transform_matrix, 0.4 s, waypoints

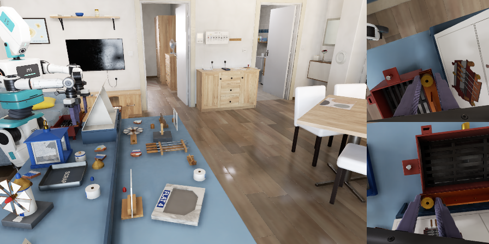R 622 -237 120, 0 0 -100, -12 99 0, 33. L 534 -15 120, 0 0 -100, 98 22 0, 33. Base. Camera 1550 -1543 640, -16 93 -34, 99 17 -1
right matrix: -0.993 -0.120 0.001 0.622 -0.120 0.993 -0.001 -0.237 -0.001 -0.001 -1.000 0.120; gripper: 0.033
left matrix: -0.220 0.975 0.000 0.534 0.975 0.220 0.004 -0.015 0.004 0.001 -1.000 0.120; gripper: 0.033
base: 0.000 0.000 0.000

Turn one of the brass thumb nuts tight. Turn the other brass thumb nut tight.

right matrix: -0.989 -0.148 0.001 0.622 -0.148 0.989 -0.001 -0.237 -0.001 -0.001 -1.000 0.120; gripper: 0.000
left matrix: -0.253 0.968 0.000 0.534 0.968 0.253 0.004 -0.015 0.004 0.001 -1.000 0.120; gripper: 0.000
